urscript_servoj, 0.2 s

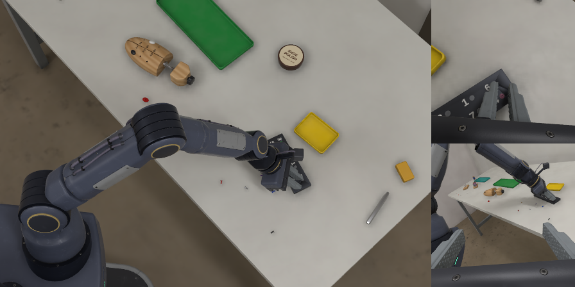R joints 5 34 -1 91 51 82 71, 465 -65 279, -18 94 -28, 96 10 -25, 110. L joints 9 49 -25 87 67 18 89, 617 382 31, 57 -6 -82, -10 -100 0, 14. Torso joints 512. Camera 511 -207 1767, -6 36 -93, 99 11 -2
servoj([0.0865, 0.5924, -0.0116, 1.5920, 0.8934, 1.4390, 1.2409]) # right
rq_move(0) # right
servoj([0.1508, 0.8500, -0.4347, 1.5175, 1.1647, 0.3208, 1.5594]) # left
rq_move(223) # left
set_torso([0.512])

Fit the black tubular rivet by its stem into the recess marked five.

servoj([0.1379, 0.8444, -0.4482, 1.5185, 1.1549, 0.3283, 1.5767]) # left
